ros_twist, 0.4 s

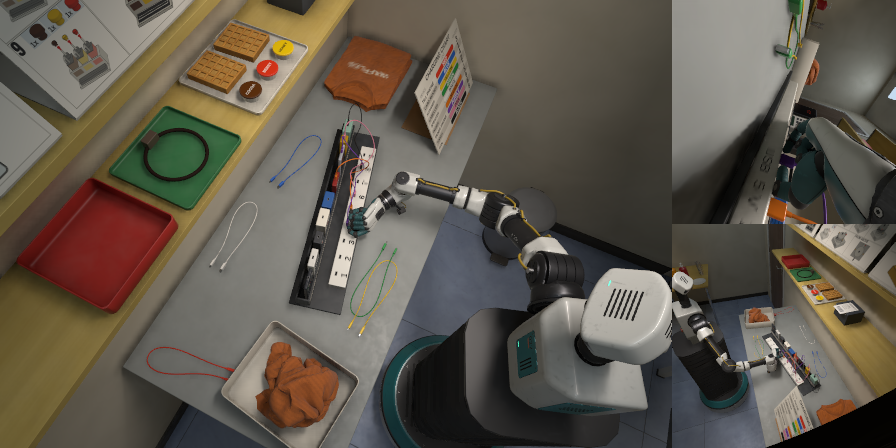R 516 -444 51, 93 5 -36, -2 100 8, 11, tips 16 29 106, 19 64 109, 6 45 63, -10 43 56, -22 42 51. Base. Camera 495 220 1352, 4 -45 -89, -99 -12 2

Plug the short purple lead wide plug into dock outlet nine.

twist: {linear: {x: 0.002, y: 0.000, z: 0.004}, angular: {x: 0.00, y: 0.00, z: 0.00}}
gripper: {position: 0.014}
thumb: {thumb_x: 0.002, thumb_y: 0.001, thumb_z: 0.000}
index: {index_x: -0.002, index_y: -0.004, index_z: 0.000}
middle: {middle_x: 0.000, middle_y: 0.000, middle_z: 0.020}
ring: {ring_x: 0.000, ring_y: -0.007, ring_z: 0.014}
little: {little_x: 0.003, little_y: -0.004, little_z: 0.016}
cmd_vel: {linear: {x: 0.000, y: 0.000}, angular: {z: 0.000}}
